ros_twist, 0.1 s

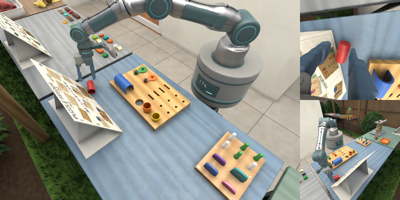R 638 -442 63, 10 12 -99, -94 34 -5, 53. Base. Camera 853 294 729, -41 -47 -78, -76 65 1

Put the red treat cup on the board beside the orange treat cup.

twist: {linear: {x: 0.004, y: 0.007, z: -0.094}, angular: {x: 0.00, y: 0.00, z: 0.00}}
gripper: {position: 0.053}
cmd_vel: {linear: {x: 0.000, y: 0.000}, angular: {z: 0.00}}
